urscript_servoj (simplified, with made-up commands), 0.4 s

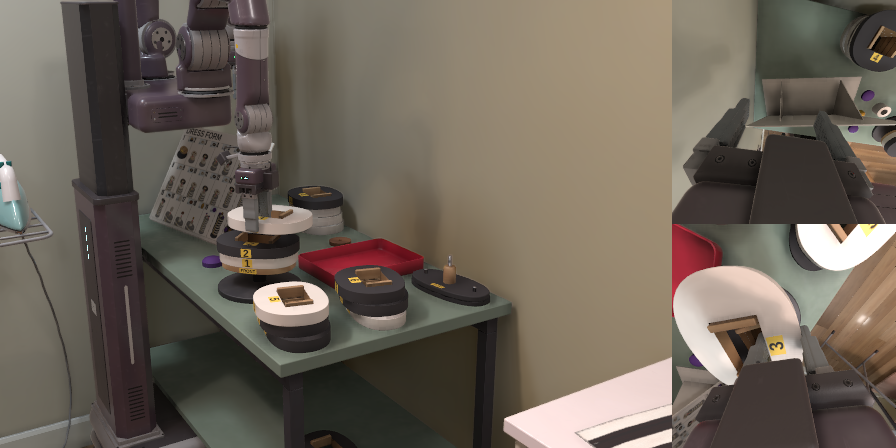R joints 91 32 43 107 -6 -3 -31, 56 -464 894, 1 -1 -100, -81 -59 0, 45. L joints 10 -8 37 122 -1 28 -9, 300 232 1080, -1 1 -100, 0 -100 -1, 94. Torso joints 825. Base. Camera -611 -1939 1366, 48 83 -28, 86 -51 -1
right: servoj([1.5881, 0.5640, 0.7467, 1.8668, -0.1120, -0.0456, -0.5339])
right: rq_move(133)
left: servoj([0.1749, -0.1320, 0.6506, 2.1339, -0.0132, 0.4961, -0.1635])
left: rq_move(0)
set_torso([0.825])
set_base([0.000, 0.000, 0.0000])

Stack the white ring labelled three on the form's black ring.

right: servoj([1.6367, 0.5332, 0.7825, 1.9298, 0.0310, -0.1114, -0.8482])
right: rq_move(160)
left: servoj([0.1759, -0.1456, 0.6778, 2.1181, -0.0114, 0.4980, -0.1661])
set_torso([0.826])
set_base([0.000, 0.000, -0.0001])
